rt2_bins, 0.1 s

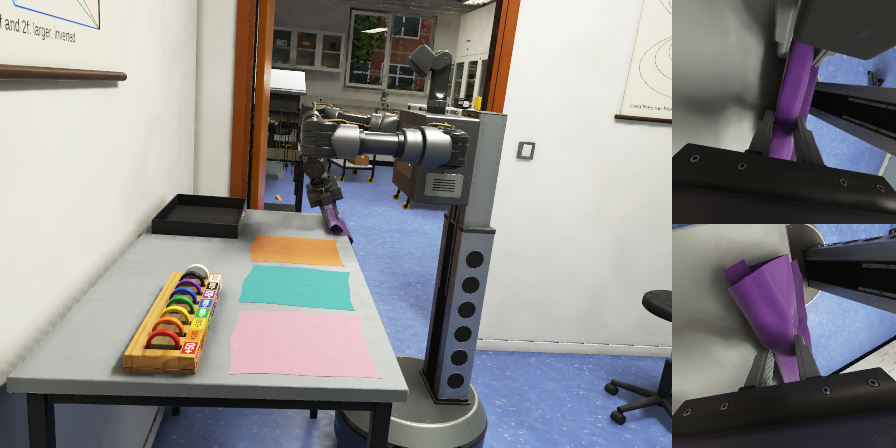R 360 -75 33, -35 23 -91, -93 1 36, 27. L 361 10 32, -36 -22 -91, -93 1 36, 26. Base. Camera 546 1766 464, -11 -96 -25, -99 9 9

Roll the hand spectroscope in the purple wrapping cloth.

0 133 128 127 128 122 127 204 134 127 128 127 121 128 204 128 128 128
